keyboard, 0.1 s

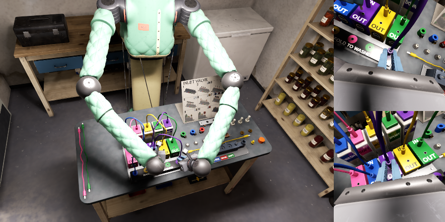R 12 1090 643, -4 60 80, 100 0 5, 13. L 164 1118 605, -38 70 60, 84 0 54, 13. Base. Camera 1210, 6 76 65, 100 -8 0

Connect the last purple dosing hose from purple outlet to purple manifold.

R> f1 x13 L> f1 x13
